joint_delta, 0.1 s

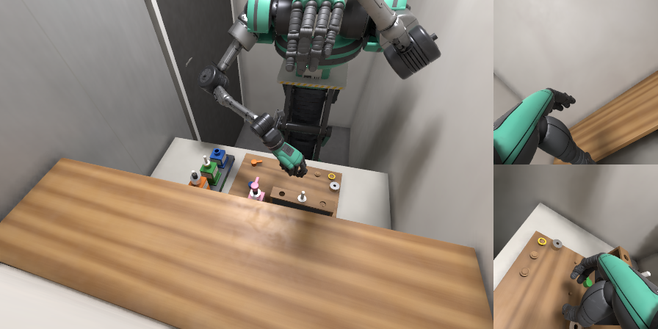R joints 47 34 -62 99 71 -61 -26, 430 -4 122, -1 1 -100, 23 97 0, 44, tips 15 17 124, 24 76 125, 6 76 125, -10 40 66, -21 39 60. L joints 96 8 -48 83 25 -97 46, 582 2 624, 50 0 -87, -87 0 -50, 96, tips 15 12 123, 21 -106 124, 4 -106 125, -13 -107 122, -28 -104 102. Torso joints 354. Base. Camera 980 46 855, -57 -23 -78, -28 96 -8

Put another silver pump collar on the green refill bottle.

R491433467480414521576501t500500500i500500500m500500500r500500500l500500500 L500500500501500500500500t500500500
